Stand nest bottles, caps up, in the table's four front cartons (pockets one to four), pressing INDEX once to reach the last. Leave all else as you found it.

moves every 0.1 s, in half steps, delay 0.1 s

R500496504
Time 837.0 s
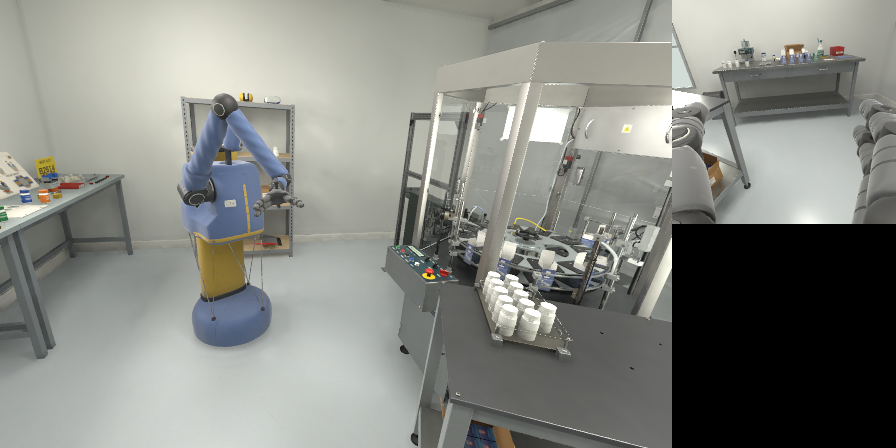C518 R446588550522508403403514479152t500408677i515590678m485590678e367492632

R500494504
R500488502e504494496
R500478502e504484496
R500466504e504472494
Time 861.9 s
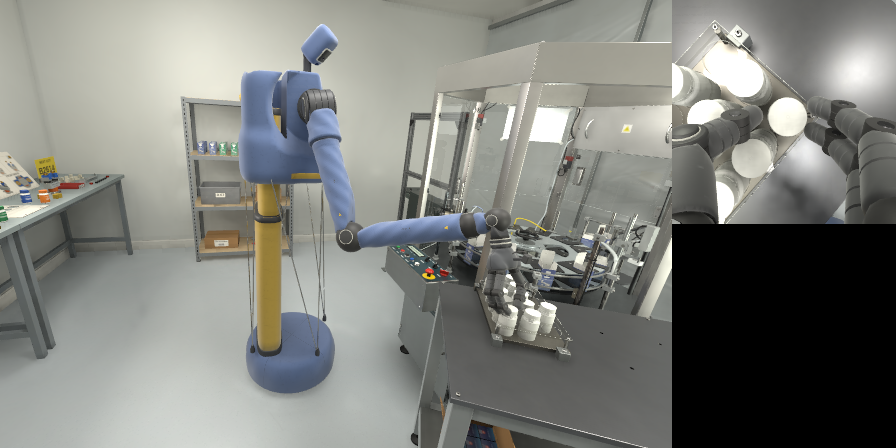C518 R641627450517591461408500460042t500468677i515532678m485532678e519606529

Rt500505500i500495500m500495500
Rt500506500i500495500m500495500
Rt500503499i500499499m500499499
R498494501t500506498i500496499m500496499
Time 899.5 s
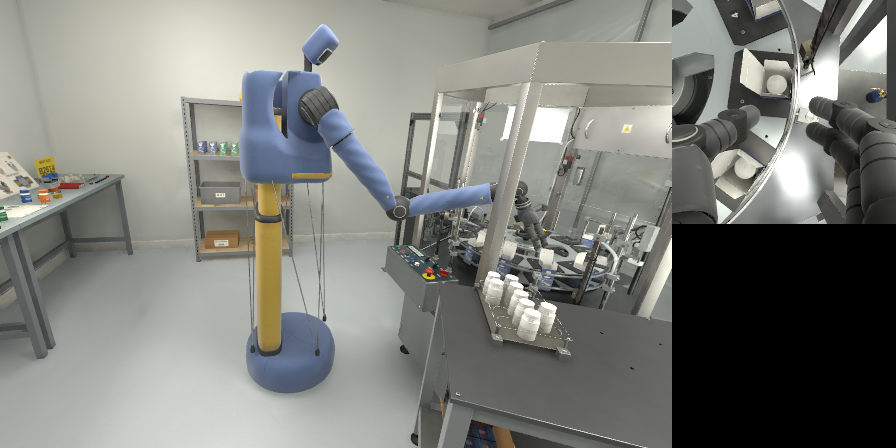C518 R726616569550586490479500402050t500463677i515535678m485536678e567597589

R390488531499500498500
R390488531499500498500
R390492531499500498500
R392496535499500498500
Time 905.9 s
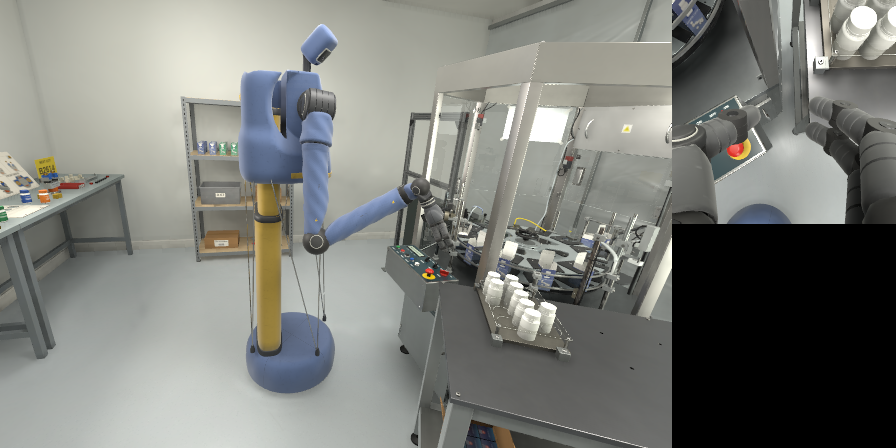C518 R625614539551584483464503407050t500463677i515535678m485535678e488619545

R536478402499530503500e551456406
R539480407501534502500e554446400
R542482417501536504500e558442406
R541484426502538506500e560440413
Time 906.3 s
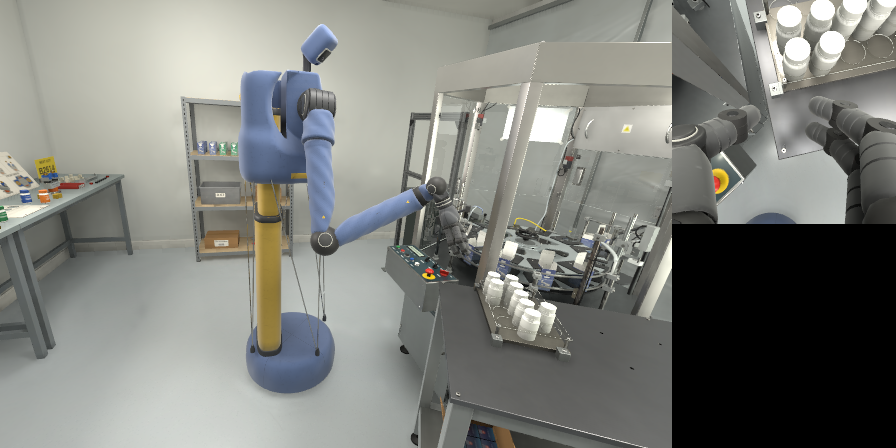C518 R633610518545585472444502417050t500463677i515535678m485535678e499608523

R540488435502538506500e563442427
R540490441503538503500e564446445
R540490447505536503500
R538492450506536504500
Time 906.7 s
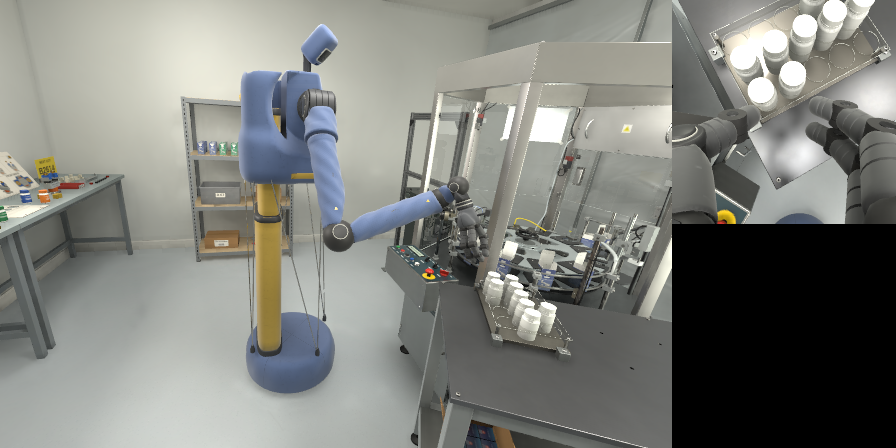C518 R642609503532587463423501437050t500463677i515535678m485535678e512594507

R537502452506536504500
R534522455506532504500
R527542466506526504500
R515546482505516503500
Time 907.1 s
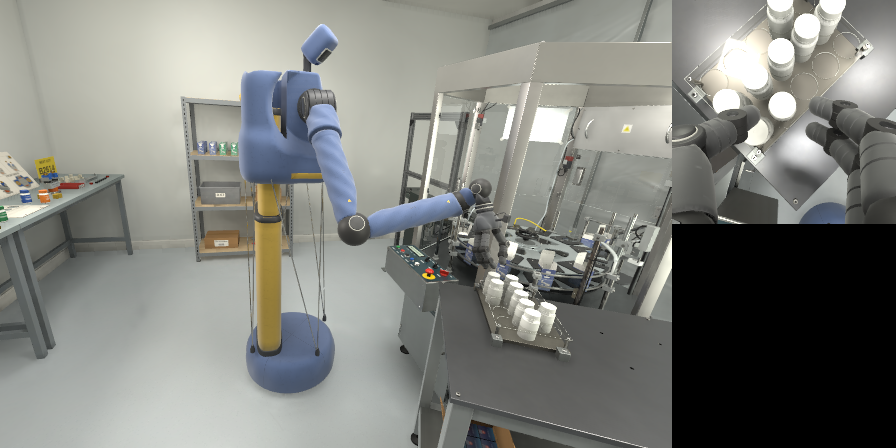C518 R650613493519590460409500458050t500463677i515535678m485535678e523589506

R504534494
R496518501502500499500
hold
hold
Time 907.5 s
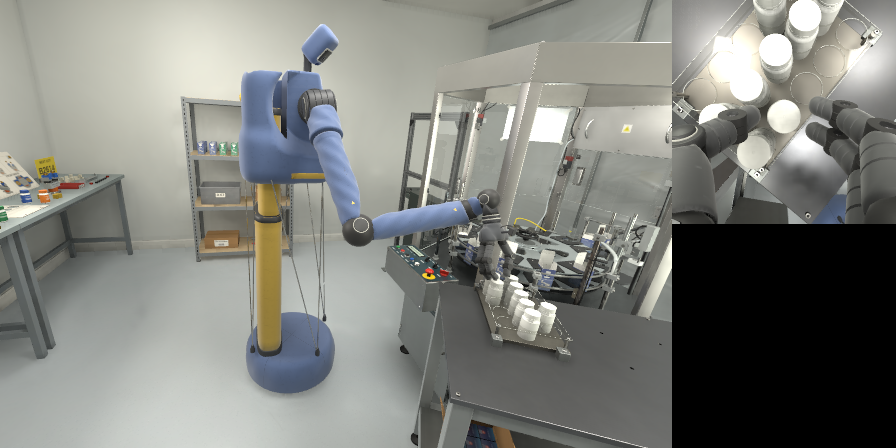C518 R651619491516591461407500462050t500463677i515535678m485535678e524592510

hold
R503508501
R504518501
R503526501498500501500
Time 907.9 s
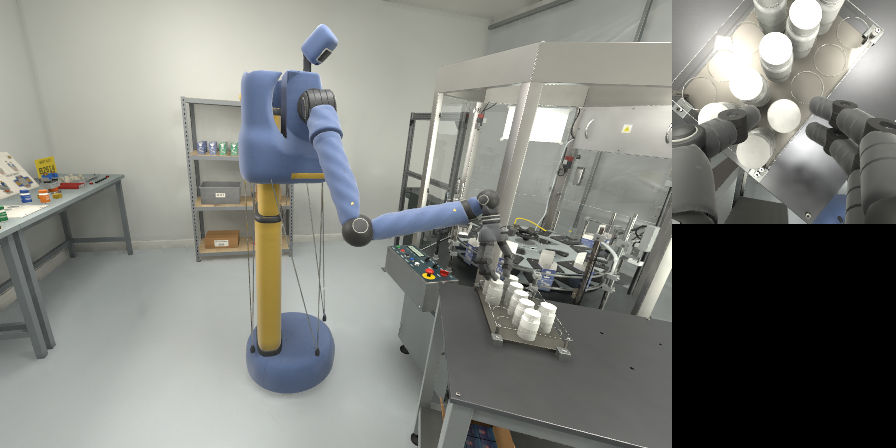C518 R652621491516591461407500462050t500463677i515535678m485535678e525593512

R499524503t500504500i500496500m500495500
R496516501t500505500i500495500
R496508501t500505500i500495500m500495500
Rt500505500i500495500m500495500
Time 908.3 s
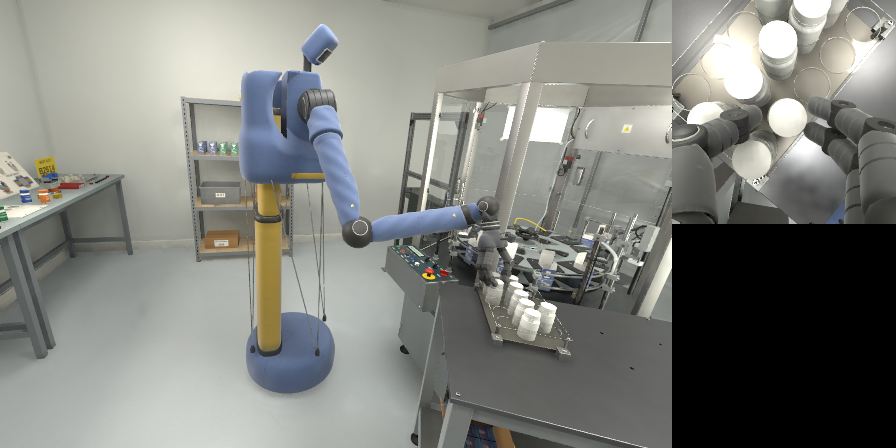C518 R652626491516591461407499462044t500466677i515532678m485532678e524595515

Rt500505500i500495500m500495500
Rt500505500i500495500m500495500
Rt500501500i500499500m500499500
R498494501t500504499i500498499m500496499
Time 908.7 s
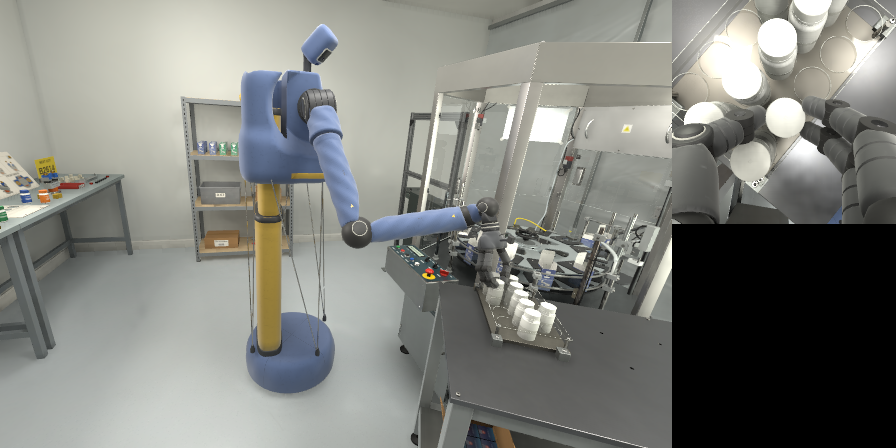C518 R652627491516591461407499462035t500471677i515528678m485528679e524596515

R498480501t500508497i500495498m500494498
R496462501t500510497i500493498m500492498
R496434501499498498500m500492497
R495410504497498497500t500510497i500493498m500491497
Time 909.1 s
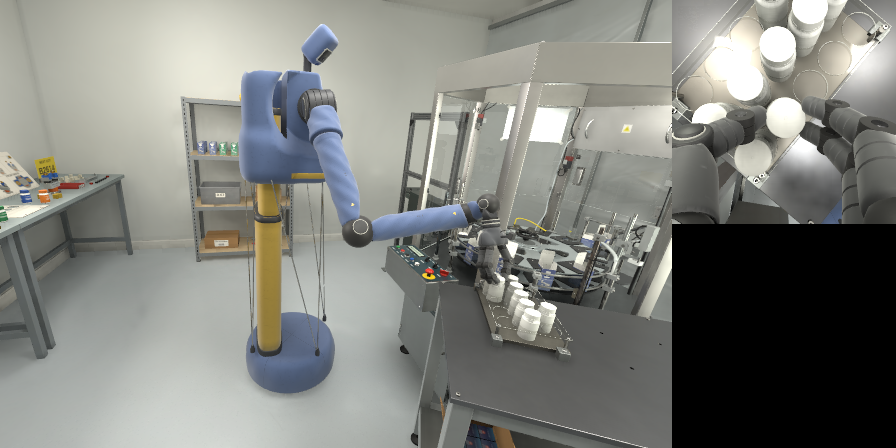C518 R652622491516590460407500462033t500472676i515527678m485528678e524594513

R491398511492496494500
R483402525487492492500m500492498
R469432552487482492500e476466451
R458464579487472494500
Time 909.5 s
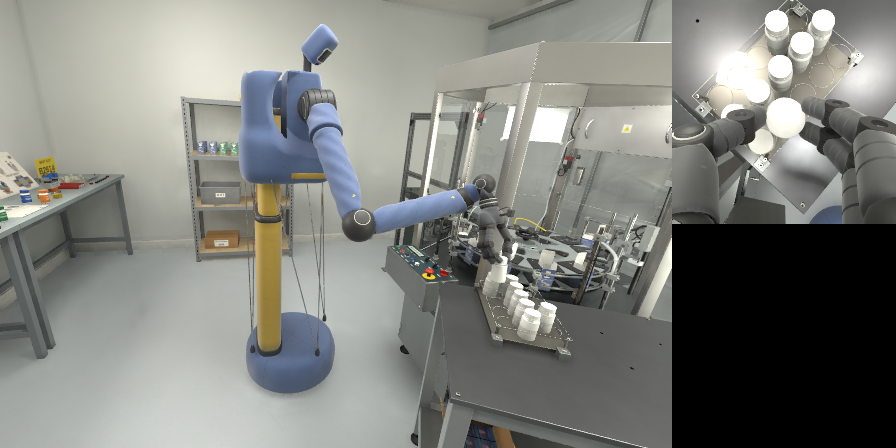C518 R649601496524586454411501455033t500472676i515527678m485527678e522580496

R455488595490466495500
R457496602492464494500
R461500605494466494500
R468500607494468496500
